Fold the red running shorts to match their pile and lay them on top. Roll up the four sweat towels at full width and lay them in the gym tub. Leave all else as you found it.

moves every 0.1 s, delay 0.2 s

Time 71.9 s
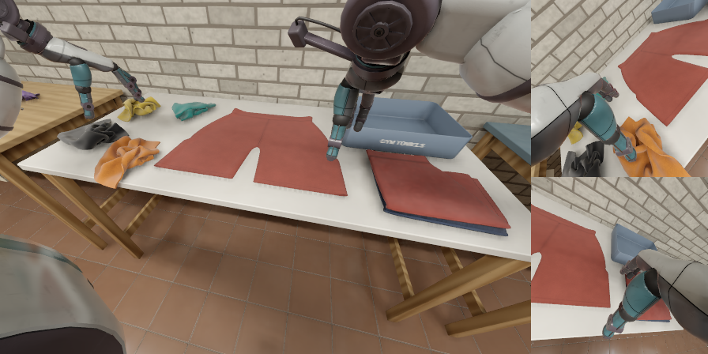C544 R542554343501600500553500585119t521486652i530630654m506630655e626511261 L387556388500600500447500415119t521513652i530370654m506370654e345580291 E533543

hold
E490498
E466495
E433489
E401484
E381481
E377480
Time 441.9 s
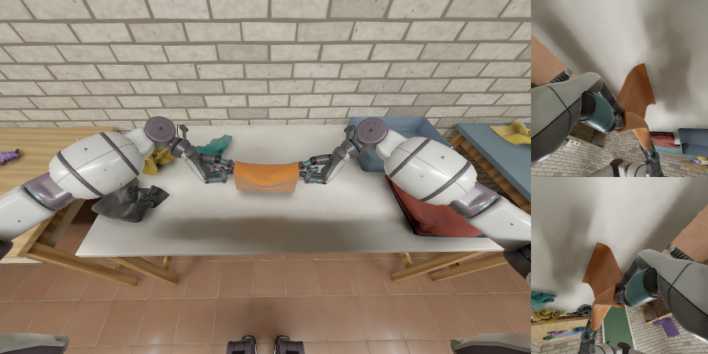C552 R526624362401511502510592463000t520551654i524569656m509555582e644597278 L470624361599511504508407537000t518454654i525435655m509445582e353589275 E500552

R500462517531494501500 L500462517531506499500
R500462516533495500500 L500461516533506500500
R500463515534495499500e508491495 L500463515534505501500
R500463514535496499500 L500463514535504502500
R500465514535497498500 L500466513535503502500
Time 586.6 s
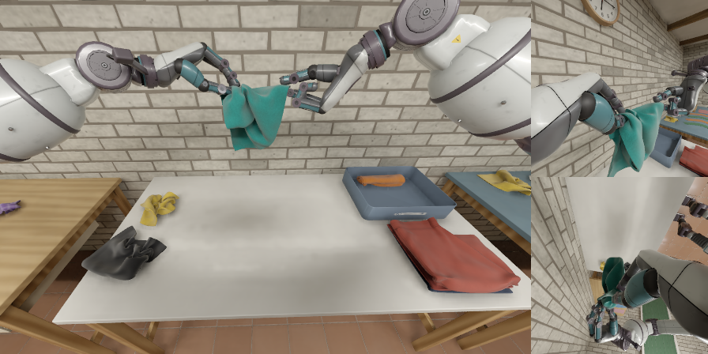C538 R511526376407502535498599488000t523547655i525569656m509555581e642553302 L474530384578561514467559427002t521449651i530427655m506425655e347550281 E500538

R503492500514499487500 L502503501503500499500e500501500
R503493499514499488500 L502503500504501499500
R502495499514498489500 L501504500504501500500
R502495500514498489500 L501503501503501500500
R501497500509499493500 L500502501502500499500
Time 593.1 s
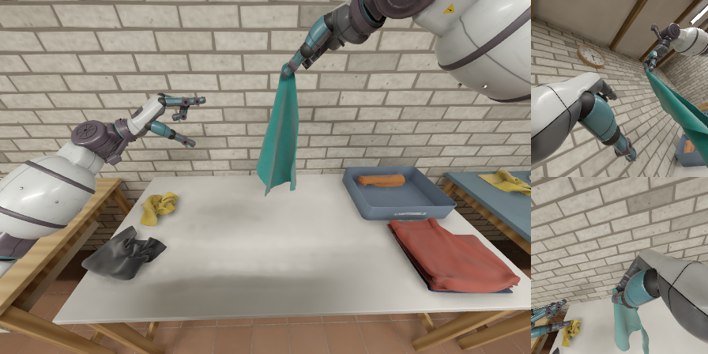C538 R513519382431570517524500597000t524548655i524569656m509555581e640532304 L444555390580541544464591480083t521514652i522375654m508445593e354600267 E500538

hold
hold
hold
hold
hold
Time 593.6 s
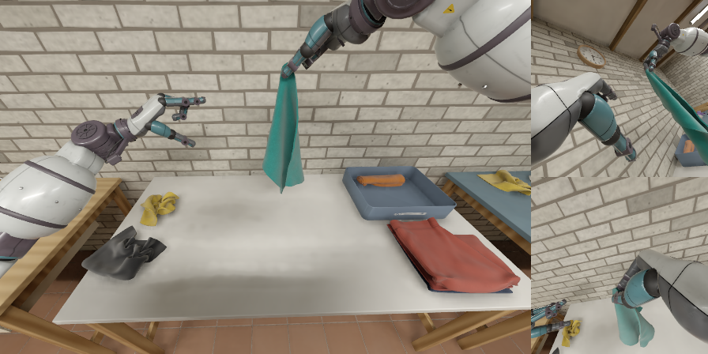C538 R513519382431570517524500597000t524548655i524569656m509555581e640532304 L444555390580541544464591480083t521514652i522375654m508445593e354600267 E500538

hold
hold
hold
hold
hold
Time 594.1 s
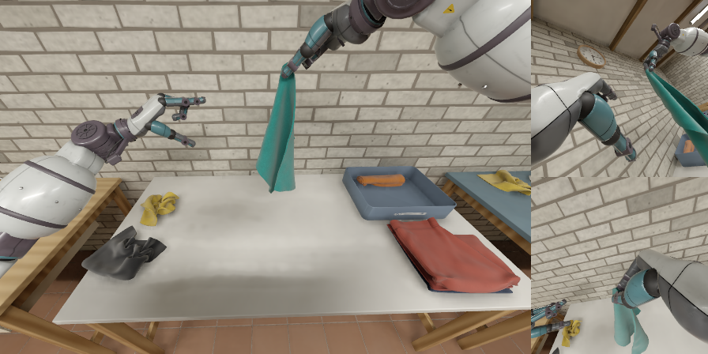C538 R513519382431570517524500597000t524548655i524569656m509555581e640532304 L444555390580541544464591480083t521514652i522375654m508445593e354600267 E500538

hold
hold
hold
hold
hold
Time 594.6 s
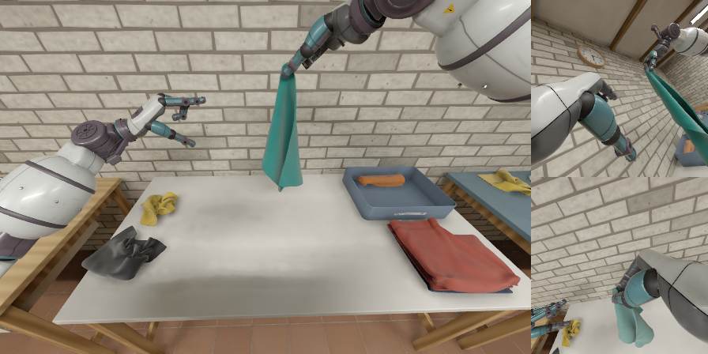C538 R513519382431570517524500597000t524548655i524569656m509555581e640532304 L444555390580541544464591480083t521514652i522375654m508445593e354600267 E500538

hold
hold
hold
hold
hold
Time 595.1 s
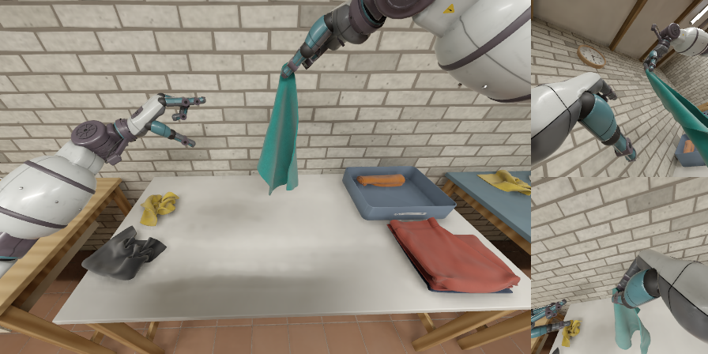C538 R513519382431570517524500597000t524548655i524569656m509555581e640532304 L444555390580541544464591480083t521514652i522375654m508445593e354600267 E500538

hold
hold
hold
hold
hold
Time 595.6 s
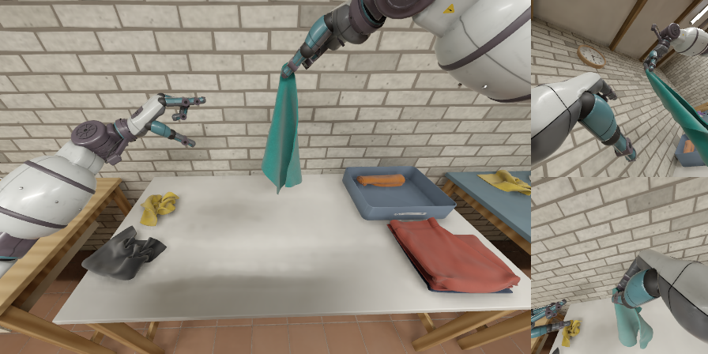C538 R513519382431570517524500597000t524548655i524569656m509555581e640532304 L444555390580541544464591480083t521514652i522375654m508445593e354600267 E500538

hold
hold
hold
hold
hold
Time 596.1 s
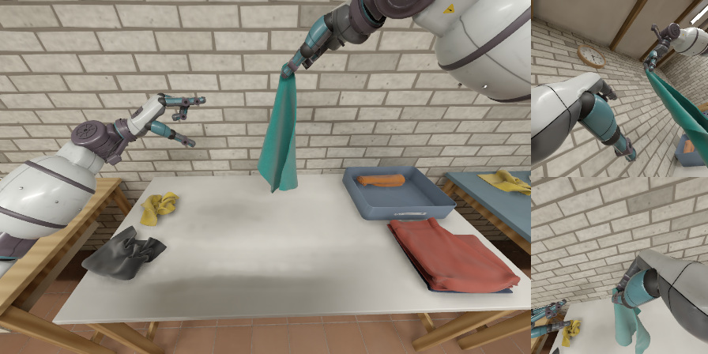C538 R513519382431570517524500597000t524548655i524569656m509555581e640532304 L444555390580541544464591480083t521514652i522375654m508445593e354600267 E500538

hold
hold
hold
hold
hold
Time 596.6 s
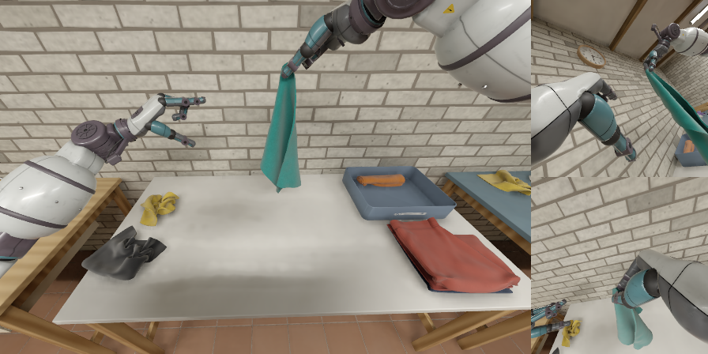C538 R513519382431570517524500597000t524548655i524569656m509555581e640532304 L444555390580541544464591480083t521514652i522375654m508445593e354600267 E500538

hold
hold
hold
hold
hold
